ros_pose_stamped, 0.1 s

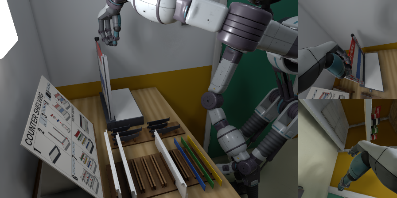R 234 -2 364, -10 -67 -73, 98 -18 3, 119, tips 21 -14 152, 30 130 154, 6 130 154. L 847 17 1289, 0 -2 -100, -62 79 -2, 15, tips 22 -38 153, 34 -74 155, 9 -74 155. Base. Camera 838 1021 1534, -13 -87 -48, -99 16 -3
right_pose: {position: {x: 0.2342, y: -0.0018, z: 0.3638}, orientation: {x: 0.717, y: 0.594, z: -0.271, w: 0.244}}
right_gripper: {position: 0.1190}
right_thumb: {thumb_x: 0.0213, thumb_y: -0.0136, thumb_z: 0.1519}
right_index: {index_x: 0.0299, index_y: 0.1297, index_z: 0.1536}
right_middle: {middle_x: 0.0058, middle_y: 0.1303, middle_z: 0.1545}
left_pose: {position: {x: 0.8466, y: 0.0169, z: 1.2888}, orientation: {x: 0.326, y: -0.945, z: 0.012, w: 0.003}}
left_gripper: {position: 0.0154}
left_thumb: {thumb_x: 0.0216, thumb_y: -0.0385, thumb_z: 0.1534}
left_index: {index_x: 0.0339, index_y: -0.0743, index_z: 0.1545}
left_middle: {middle_x: 0.0088, middle_y: -0.0744, middle_z: 0.1548}
base: {forward: 0.0000, left: 0.0000, turn_left: 0.000}

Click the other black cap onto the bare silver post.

right_pose: {position: {x: 0.2341, y: -0.0018, z: 0.3636}, orientation: {x: 0.717, y: 0.594, z: -0.271, w: 0.244}}
right_thumb: {thumb_x: 0.0212, thumb_y: -0.0135, thumb_z: 0.1519}
right_index: {index_x: 0.0300, index_y: 0.1295, index_z: 0.1536}
right_middle: {middle_x: 0.0057, middle_y: 0.1302, middle_z: 0.1545}
left_pose: {position: {x: 0.8802, y: 0.0407, z: 1.2878}, orientation: {x: 0.326, y: -0.945, z: 0.011, w: -0.001}}
left_gripper: {position: 0.0009}
left_thumb: {thumb_x: 0.0225, thumb_y: -0.0503, thumb_z: 0.1505}
left_index: {index_x: 0.0328, index_y: -0.0685, index_z: 0.1535}
left_middle: {middle_x: 0.0082, middle_y: -0.0685, middle_z: 0.1519}
base: {forward: 0.0002, left: 0.0000, turn_left: 0.000}
